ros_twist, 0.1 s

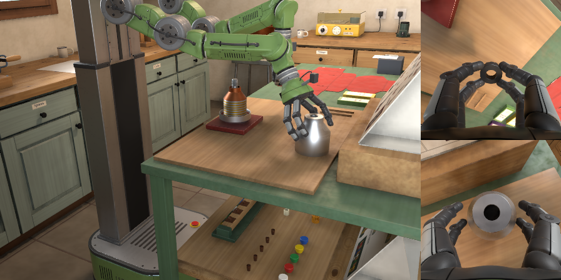R 700 -102 77, 54 -20 -82, -34 -94 0, 99, tips 18 -57 147, 18 57 147, -18 57 147, -18 -57 147. L 492 210 127, 0 0 -100, -51 86 0, 25, tips 18 21 146, 18 -20 146, -18 -19 146, -18 19 146. Base. Camera 974 -1160 481, -46 80 -38, 87 49 -3

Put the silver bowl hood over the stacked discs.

right_twist: {linear: {x: -0.001, y: -0.005, z: -0.043}, angular: {x: 0.00, y: 0.00, z: 0.00}}
right_gripper: {position: 0.086}
right_thumb: {thumb_x: 0.000, thumb_y: 0.011, thumb_z: 0.000}
right_index: {index_x: 0.000, index_y: -0.017, index_z: -0.001}
right_middle: {middle_x: 0.000, middle_y: -0.018, middle_z: -0.001}
right_ring: {ring_x: 0.000, ring_y: 0.014, ring_z: -0.001}
left_twist: {linear: {x: 0.000, y: 0.000, z: 0.000}, angular: {x: 0.00, y: 0.00, z: 0.00}}
left_gripper: {position: 0.010}
left_thumb: {thumb_x: 0.000, thumb_y: 0.000, thumb_z: 0.000}
left_index: {index_x: 0.000, index_y: 0.000, index_z: 0.000}
left_middle: {middle_x: 0.000, middle_y: 0.000, middle_z: 0.000}
left_ring: {ring_x: 0.000, ring_y: 0.000, ring_z: 0.000}
cmd_vel: {linear: {x: 0.000, y: 0.000}, angular: {z: 0.00}}
